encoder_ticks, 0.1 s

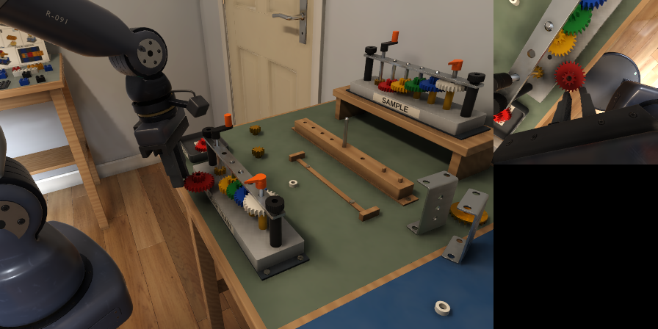R joints 9 3 122 -7 51 53, 321 -60 877, 7 -11 -99, -84 -54 0, 19. Torso joints 395. Base. Camera 17 -516 1215, 62 59 -52, 66 -75 -6
2145,2084,3432,1967,2625,2654,19,395,0,0,2048

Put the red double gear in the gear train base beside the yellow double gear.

2152,2098,3434,1966,2608,2644,0,395,0,0,2048
